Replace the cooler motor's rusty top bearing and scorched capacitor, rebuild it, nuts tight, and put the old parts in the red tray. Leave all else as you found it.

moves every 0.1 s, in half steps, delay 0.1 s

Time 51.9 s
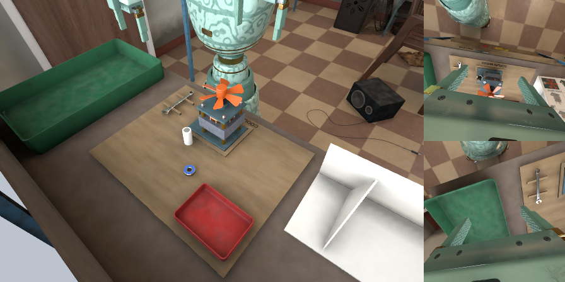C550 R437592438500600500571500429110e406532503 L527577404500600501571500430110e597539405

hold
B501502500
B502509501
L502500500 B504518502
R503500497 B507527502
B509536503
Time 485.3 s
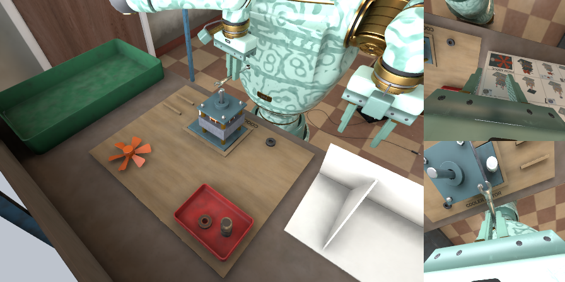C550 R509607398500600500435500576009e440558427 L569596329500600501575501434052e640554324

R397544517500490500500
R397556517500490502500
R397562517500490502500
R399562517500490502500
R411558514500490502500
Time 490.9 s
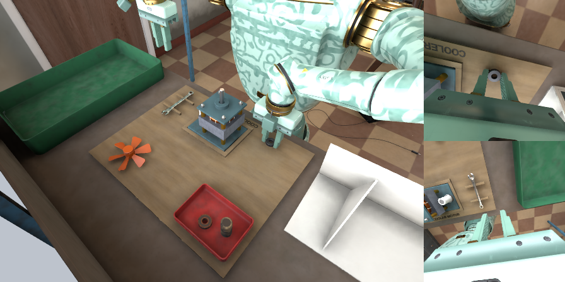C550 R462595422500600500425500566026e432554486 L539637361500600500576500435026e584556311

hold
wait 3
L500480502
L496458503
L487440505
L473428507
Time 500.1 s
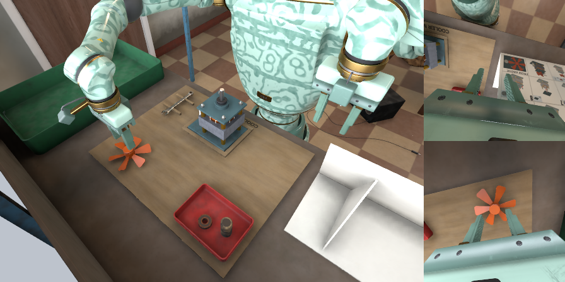C550 R439623353500600500425500566048e441564425 L559595337500600501576500435045e629545320

R500502500
R500520502
R500540502
R500548502
R500542502
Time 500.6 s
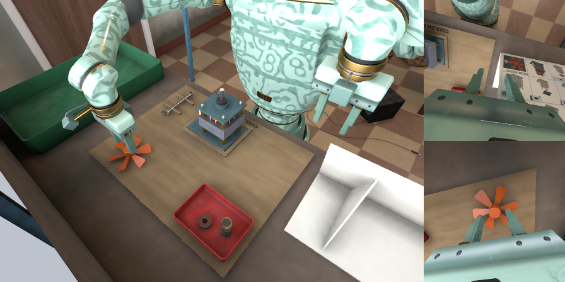C550 R438630353500600500425500566048e441568425 L558596337500600500576500435045e628545319

R500526502
hold
hold
hold
R500498502500500500460
R500498502500500500460
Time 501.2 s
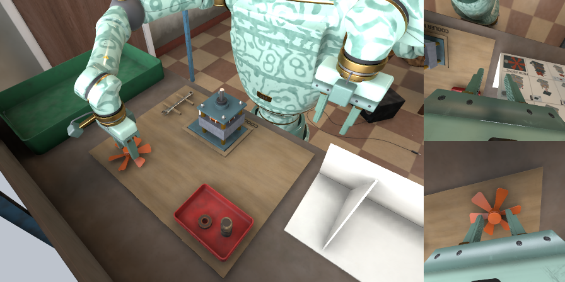C550 R438634353500600500424500566043e441570425 L559596337500600500576500435045e628545319

R500498500500500500460
R500500500500500500490
R502500500500500500490
R502500502500500500490
hold
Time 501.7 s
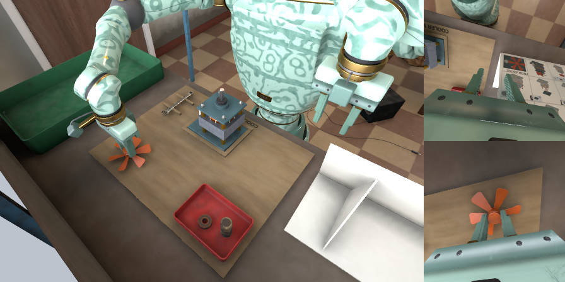C550 R438634353500600500424500566027e441570425 L559596337500600500576500435045e628545319

hold
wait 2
R500476502
R505452503
R522438510
R544436520
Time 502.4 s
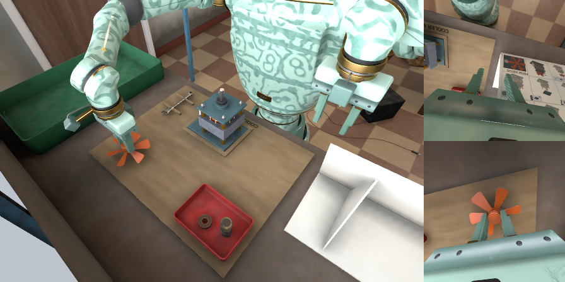C550 R440626354500600500425500566027e440566426 L558596337500600500576500435045e628545319

R565432531
R578428538
R587426543
R589424542
R589424542
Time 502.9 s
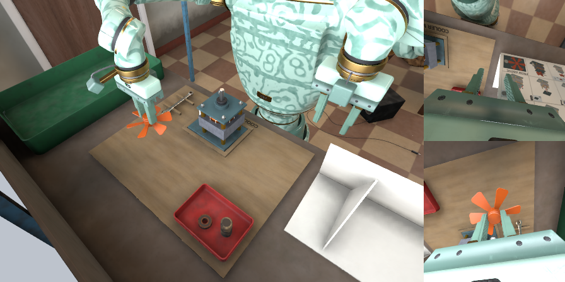C550 R463605364499600500425500566027e438555432 L559596337500600501576500435045e628545319

R589424542500502498500
R592428544
R594436546
R596460545
R595484543502500500500
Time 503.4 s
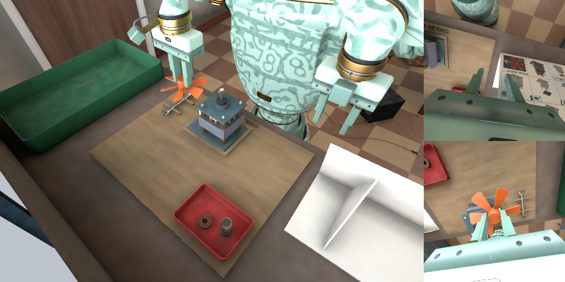C550 R485590375500600499425500566027e441546431 L559596337500600500576500435045e628545319

R576500535
R553504525
R529502513
hold
hold
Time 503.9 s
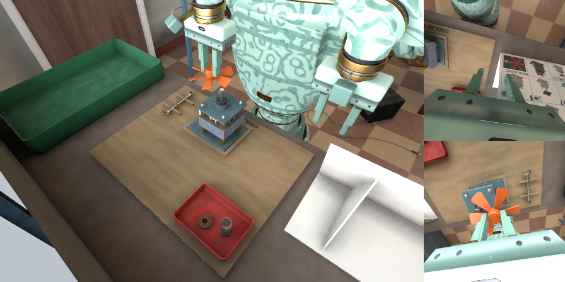C550 R497590380500600500425500566027e443546427 L559596337500600500576500435045e628545319

hold
R510500488
R522500476
R528500466
R528500464
R520508474
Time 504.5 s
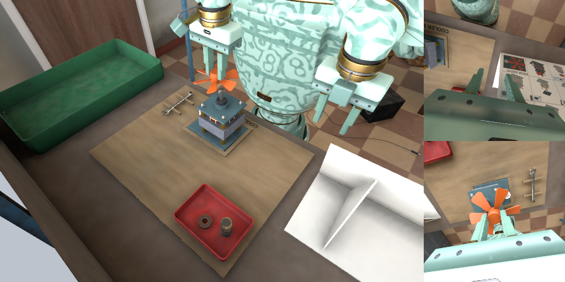C550 R502591374500600500425500566027e448546421 L559596337500600500576500435045e628545319

R512514486
R505510495
hold
hold
R500500502
hold
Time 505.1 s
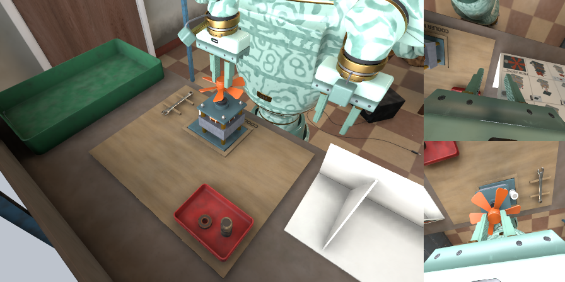C550 R503593372500600500425500566027e449547419 L559596337500600500576500435045e628545319

R500502502
R502506502
R500508502
R500510500
R502498500
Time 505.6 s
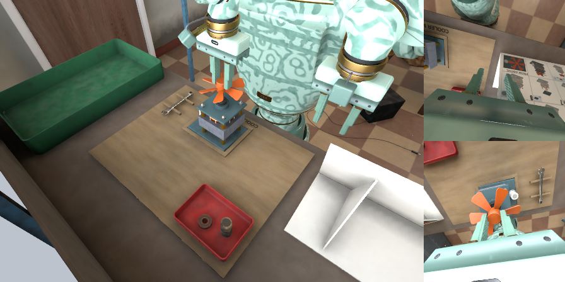C550 R503595372500600500425500566027e449548418 L558596337500600500576500435045e628545319

hold
hold
R500498502
hold
hold
hold
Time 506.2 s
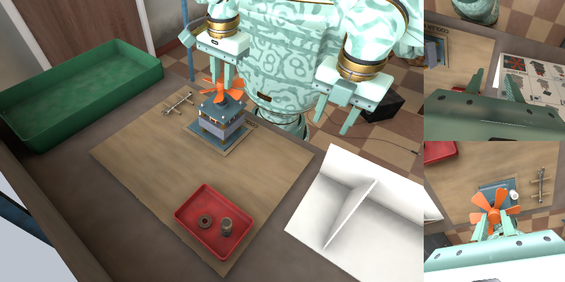C550 R503594372500600500425500566027e449547419 L559596337500600500576500435045e628545319

R500502500
R500504500
R500506502
R500506502
R500504502
R500504500
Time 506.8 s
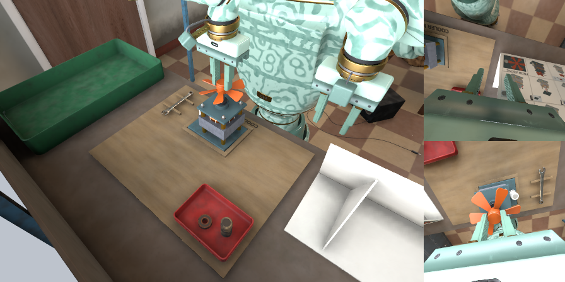C550 R503595372500600500425500566027e449548418 L559596337500600500576500435045e628545319

R500504500
R502504502
R502504502
R500504502
R500506502
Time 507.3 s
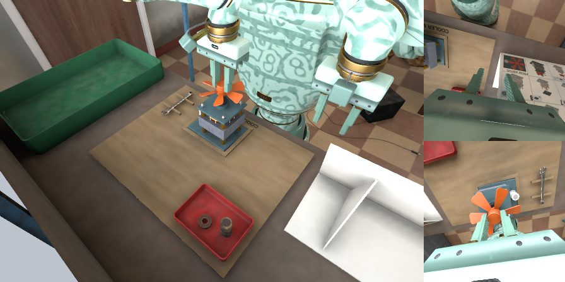C550 R503596372500600500425500566027e449549418 L558596337500600500576500435045e628545319

hold
R500504500
R500504500
R502506500
R502504502
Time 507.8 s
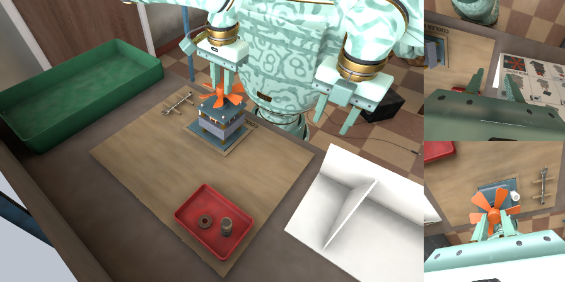C550 R503598372500600500425500566027e449550418 L559596337500600500576500435045e628545319

R500504502
R500504502
R500506500
hold
R500504500
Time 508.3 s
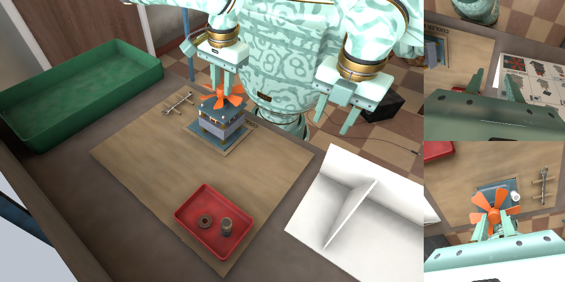C550 R503598372500600500425499566027e449550418 L559596337500600500576500435045e628545319

R500504502500500498500
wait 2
R502502502
hold
R502504500
R502504498
R500504500
hold
R498504500
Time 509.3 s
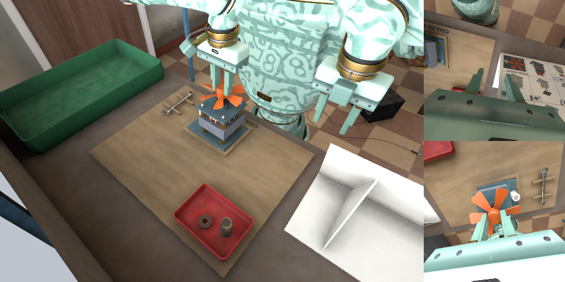C550 R503598372500600500425500566027e449550418 L559596337500600500576500435045e628545319

hold
R499504504
hold
R499504504
R501504506
R505504505
hold
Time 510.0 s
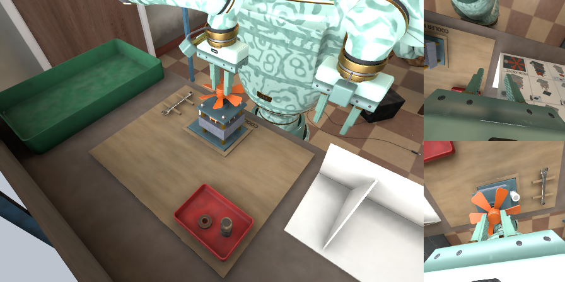C550 R503599372500600500425500566027e448550418 L558596337500600500576500435045e628545319

R505504503
R507504503
R508504501
hold
R508504499
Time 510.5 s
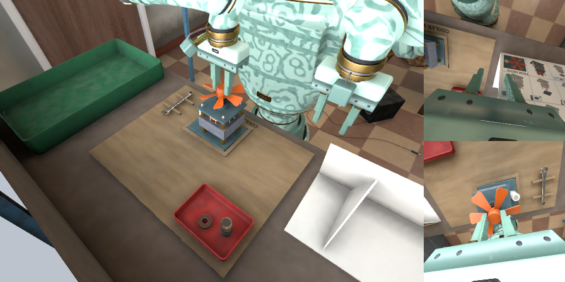C550 R504599372499600500425499567027e449550418 L558596337501600500576500435045e628545319

R508502497
R508504497
R505504495
R503504495
R502504498
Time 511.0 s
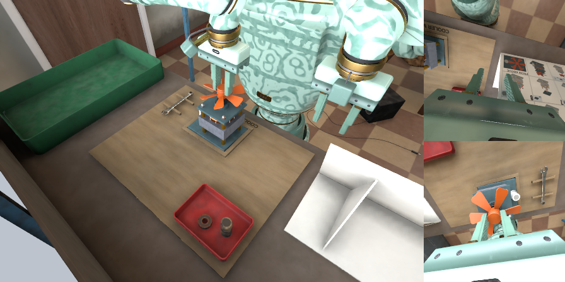C550 R504598372499600501425499567027e449550417 L558595337500600500576500435045e628545319

R500504498
R498504500
R498504500498502498500
R498504502
hold
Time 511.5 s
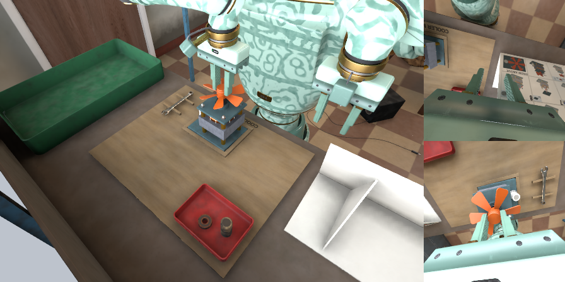C550 R503598372500600500426500567027e449550418 L559596337500600500576500435045e629545319

R498504500
hold
R496504501
hold
R496504501
R494504501
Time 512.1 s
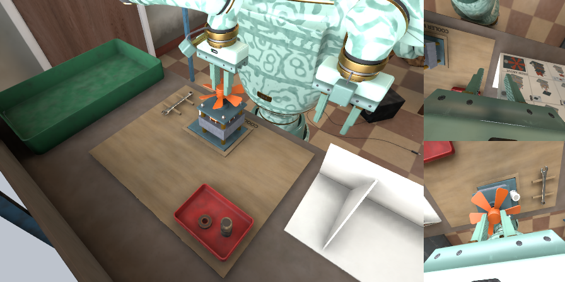C550 R503598372500600500426500567027e448550418 L559596337500600500576500435045e628545319

R492504503
R495504505
R495504505
R495504505
R496504509
hold
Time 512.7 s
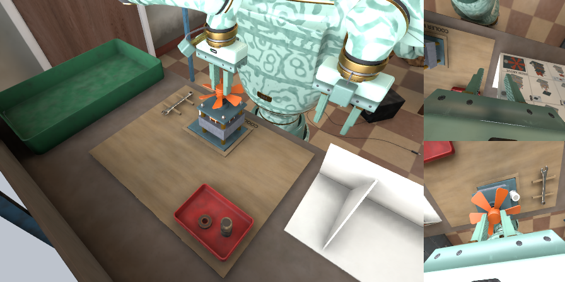C550 R503599372501600500426501567027e447551419 L559596337500600500576500435045e628545319

R498504511
R501506508
R503504506502500500500
hold
R503502504
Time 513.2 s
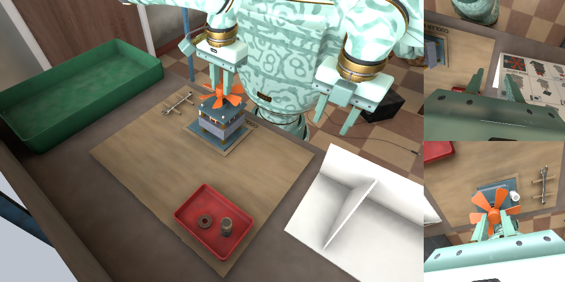C550 R503599372500600499426501567027e448551419 L558596337500600500576500435045e628545319

R500500502
R500498500
R500498498
R500502498
R500504500
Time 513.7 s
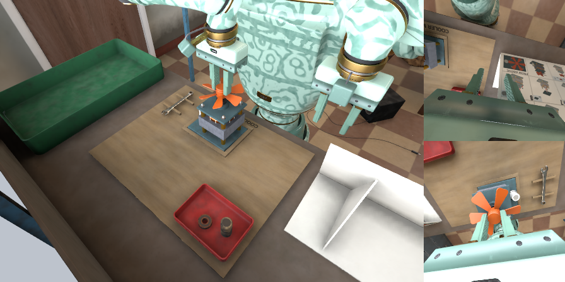C550 R503598372500600500426500567027e448550419 L559595337500600500576500435045e628545319

R500506500
R506504499
R509504496
R509504494
hold
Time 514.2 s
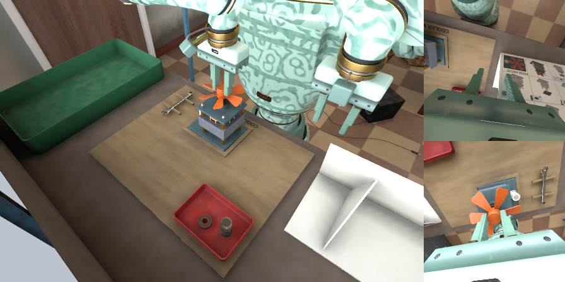C550 R504599372499600501426499567027e449550417 L558595337501600500576500435045e628545319

R507504495
R507504493
R503504495500498498500
R500502500500498500500
R498500502
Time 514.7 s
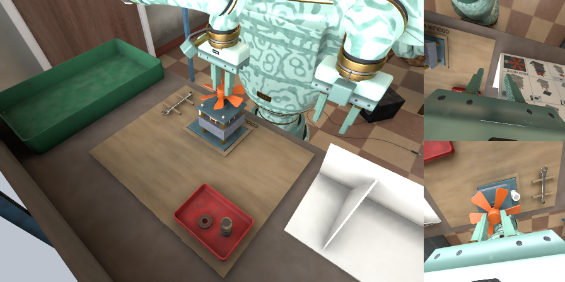C550 R504598372499600501426498567027e449550417 L559595337500600500576500435045e628545319

R496498503
R497496505500502500500
R499500504
R498504502
R498506502
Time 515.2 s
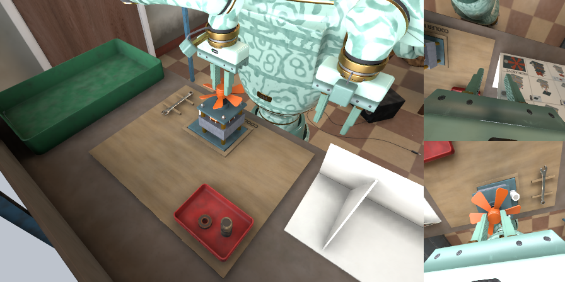C550 R503598372500600501426499567027e449550418 L559595337500600500576500435045e629545319

R498506502
hold
R500506502
R498504500
hold
R496504499
hold
R495506497
R493504497
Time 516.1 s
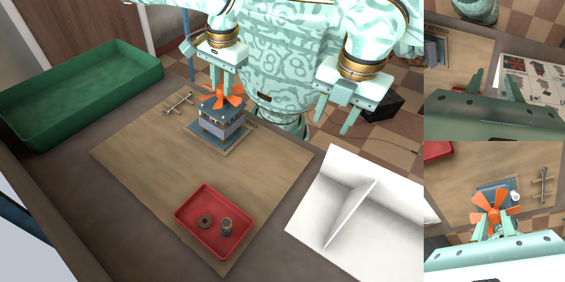C550 R503599372500600501426499567027e449550418 L559595337500600500576500435045e628545319

R491504498
R489504498
R489506496
R489504498
R491502498
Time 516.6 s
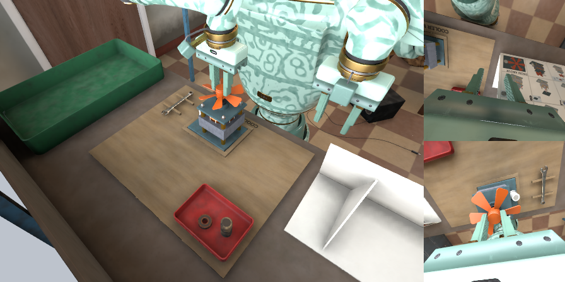C550 R503599372501600501426500567027e448550418 L559595337500600500576500435045e628545320

R494500499
R498498500
R500500502
R502502502
R502504502
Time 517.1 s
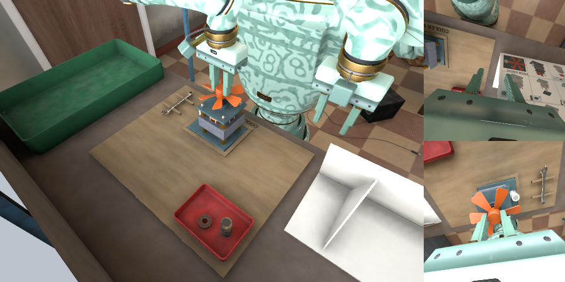C550 R503598372500600501426499567027e449550418 L558595337500600500576500435045e628545319

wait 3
R500506502
hold
R500504502
R498504502
R496504503
R497504505
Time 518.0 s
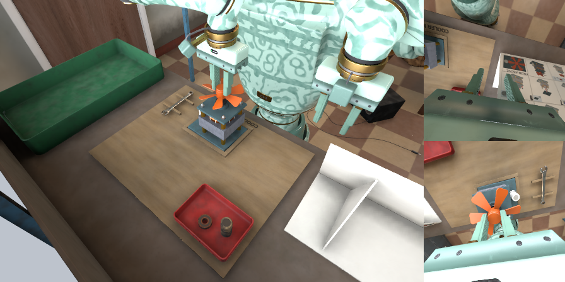C550 R503599372500600501426499567027e448550418 L559596337500600500576500435045e628545319

R497504505
R495504507500500502500
R496504509
R496504509
R496504509
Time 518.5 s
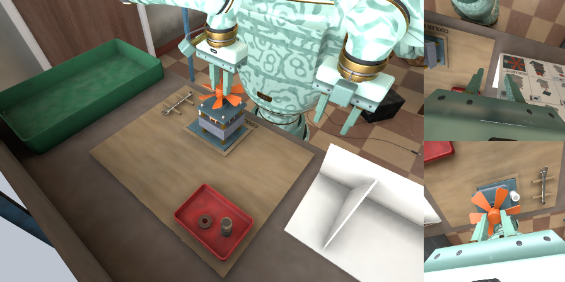C550 R503599372500600500426500567027e448550419 L559596337500600501576500435045e629545319

R494504511
R496506511
R497506507
R501504504
R502504502
R502506500
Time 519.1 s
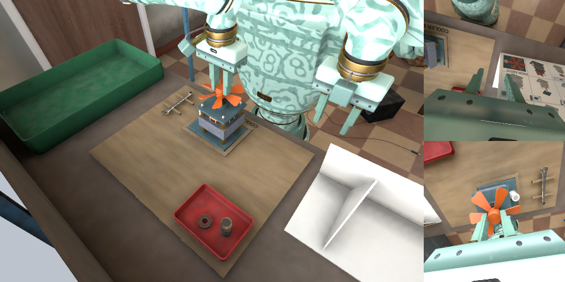C550 R503599372500600500426500567027e448550419 L558596337500600500576500435045e628545319

R502504498
hold
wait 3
R502506502
R503504504
hold
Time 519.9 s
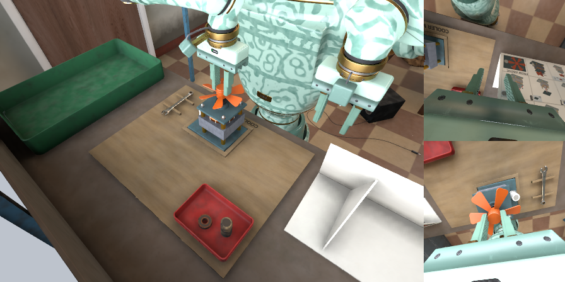C550 R503599372499600500426499567027e449550418 L558596337500600500576500435045e628545319

R505504505
R507504505
R507504505
R509504506
R509504506502498500500
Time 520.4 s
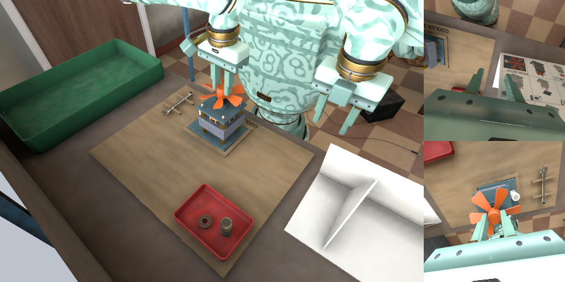C550 R504599372499600500426499567027e449550418 L558596337501600500576500435045e628545319

R511504506
R511504504
R507504503
R504504501
R500504502
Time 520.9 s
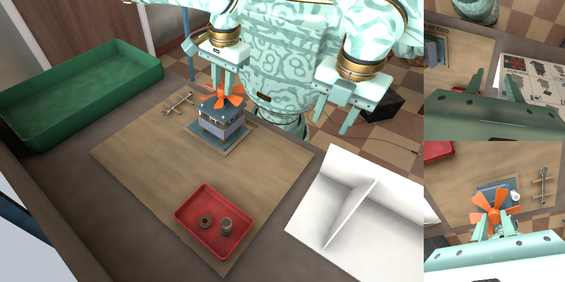C550 R504598372498600500426499567027e449549418 L558595337500600500576500435045e628545319

R498504500
R496504501
R496504501502502500500
hold
hold
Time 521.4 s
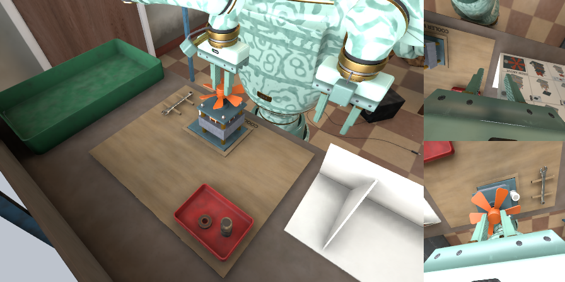C550 R503599372499600501426499567027e449550418 L559595337500600500576500435045e629545320

R500506500
hold
R502504500
hold
R504506497
R503504495
R503504495
R505504495
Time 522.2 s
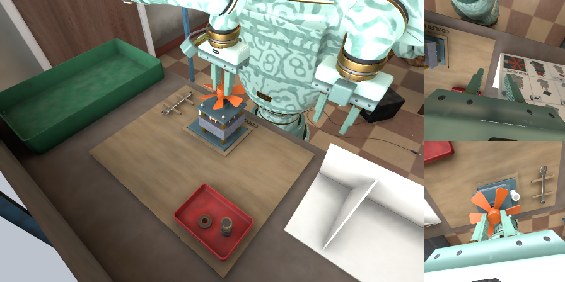C550 R504599372499600501426498568027e450549417 L558595337500600500576500435045e628545319

R505506493
R502504491
hold
R499504494
R497504496
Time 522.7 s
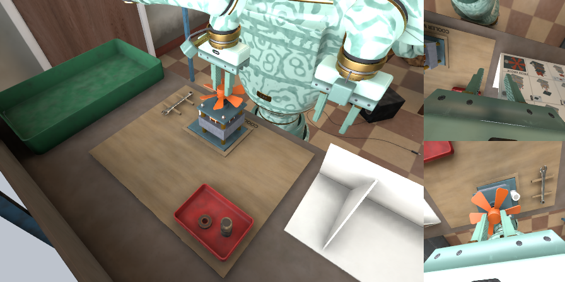C550 R504598371499600502426498567027e450549417 L558595337500600500576500435045e628545319

R498504500
R496504503
R497504505
R499506504
hold
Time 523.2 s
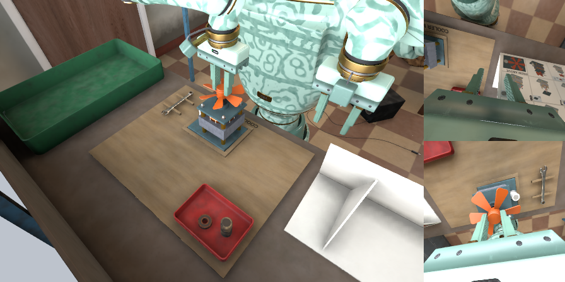C550 R503598372499600501426499568027e449550418 L559596337500600500576500435045e629545319

R501504504
R500504502
R498504500
hold
R496506499
R495504497
R493504495
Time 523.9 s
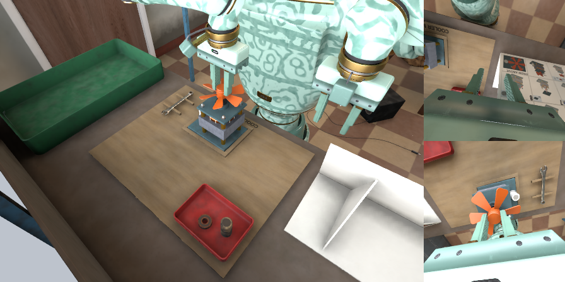C550 R503598372500600501426499567027e449550418 L559595337500600500576500435045e628545319

hold
R491506496
R489506496
R487506496498500502500
hold
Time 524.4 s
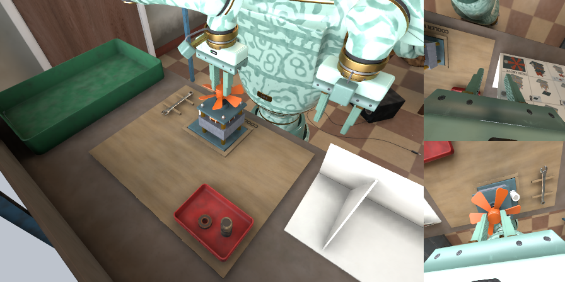C550 R503599371500600502426499567027e448550418 L559595337500600500576500435045e629545320

hold
R489510496
R489516496498500502500
R489520496
R489526496
R489532496
R489536496498502502500
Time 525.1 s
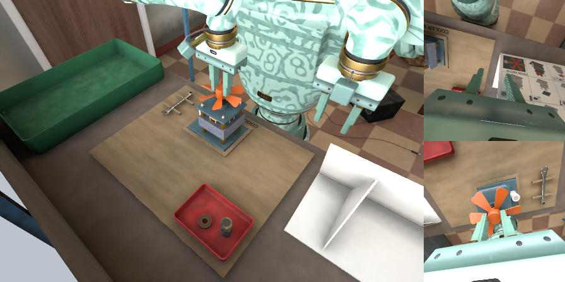C550 R503599371500600501426500567027e448550418 L559595337500600500576500435045e628545319

hold
hold
hold
R489516498500500502515
R489506498499500504500
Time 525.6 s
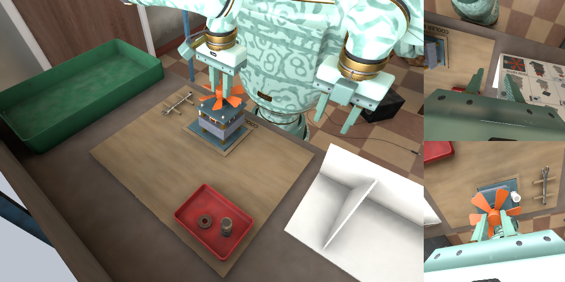C550 R503600371500600500426500567027e448551418 L559595337500600500576500435045e628545319

R489504498
hold
hold
hold
hold
R496484501500500500518
